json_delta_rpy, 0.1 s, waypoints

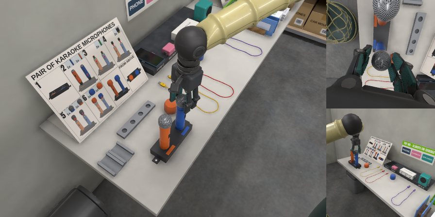R 662 93 190, 2 1 -100, 100 9 2, 54. Base. Camera 287 470 815, 49 -38 -79, -61 -79 1

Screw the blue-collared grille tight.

{"arm": {"position": {"x": 0.4, "y": 1.0, "z": 0.2}, "rotation": {"roll": -0.7, "pitch": -0.3, "yaw": 37.1}}, "base": {"forward": -0.1, "left": 0.0, "turn_left": 0.0}}
